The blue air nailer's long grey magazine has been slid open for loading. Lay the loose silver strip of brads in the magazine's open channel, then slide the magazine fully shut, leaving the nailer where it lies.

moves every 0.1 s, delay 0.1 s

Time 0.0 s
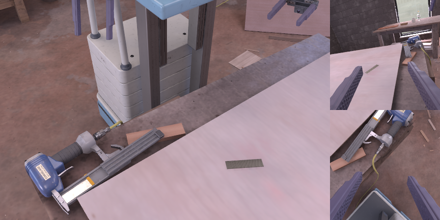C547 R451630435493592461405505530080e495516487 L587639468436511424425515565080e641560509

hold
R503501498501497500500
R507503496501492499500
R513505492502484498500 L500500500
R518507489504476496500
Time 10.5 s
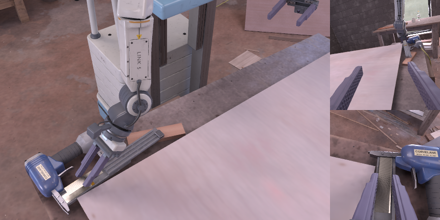C547 R445687361444572459434492575024e486573415 L587639468436511424425515565080e641560509

hold
hold
R500504500
R500509500
R499511500
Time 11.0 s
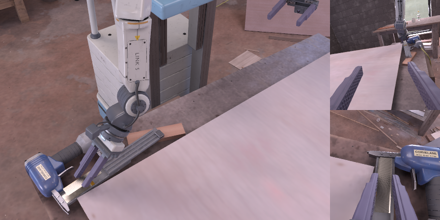C547 R444687361444572459434491574024e485573414 L587639468436511424425515565080e641560508

R499509500
R499507501
R500505501
R500503500
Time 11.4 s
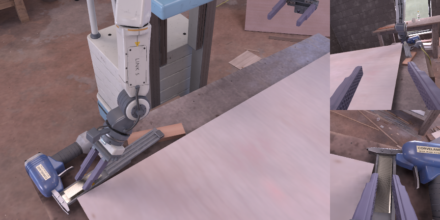C547 R444691361444572459433491574024e485576414 L587639468436511424425515565080e641560509

R500501500500500500510
R500501500500500500507
hold
hold
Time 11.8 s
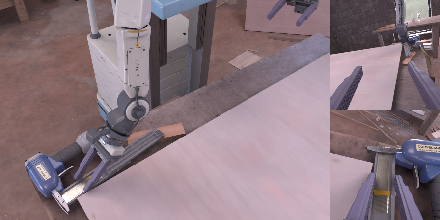C547 R444691362444572459434491574033e485577413 L587639468436511424425515565080e641560508

R500500500
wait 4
R506494504500500500504
R512488508500500500509
R525483517
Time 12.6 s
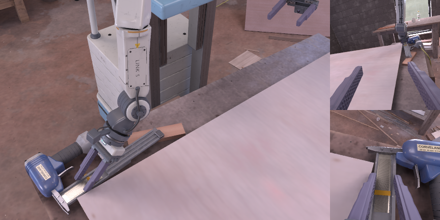C547 R444691362444572459434491575034e485577414 L587639468436511424425515565080e641560508

R537482524499499500500
R541488533499500501500
R543495536498500502500
R543499537 L500500500
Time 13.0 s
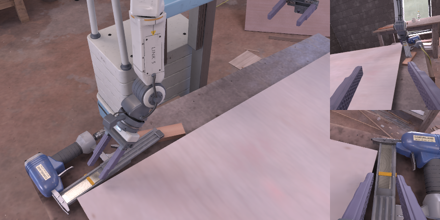C547 R455686369444571458433492574040e493569415 L587639468436511424425515565080e641560509

R543500537498500502503
R543501538
R544502538499500502500
R543503538499500502500
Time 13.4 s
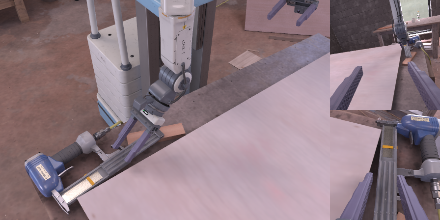C547 R470686382443569456434492574043e506568415 L587639468436511424425515565080e641560508

R542504537
R538507534499500501500
R532509530
R524510523
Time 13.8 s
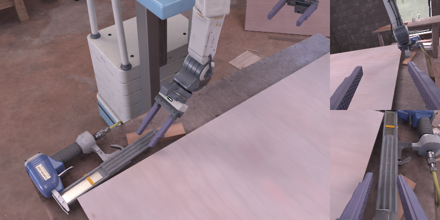C547 R485687395441568455434492574043e524571417 L587639468436511424425515565080e641560509

R517509517
R510506510
hold
hold
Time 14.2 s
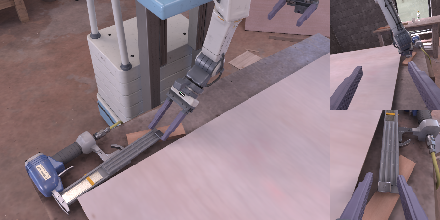C547 R492690401441567455434492574043e534575419 L587639468436511424425515565080e641560509

hold
hold
R500502501500500500491
R500504502500500500460
R501504502500500500463
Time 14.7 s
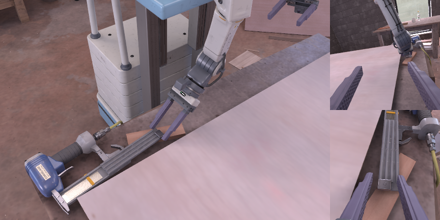C547 R492690402441567455434492574037e535575419 L587639468436511424425515565080e641560509

hold
hold
R500503500
R496503497
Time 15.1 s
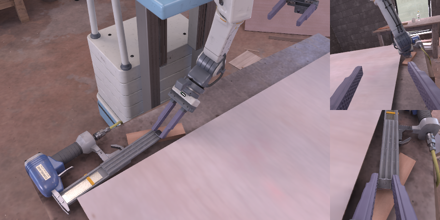C547 R492691402441567455434492574024e535576419 L587639468436511424425515565080e641560509

R490503492
R480502483
R472502476
R466501470
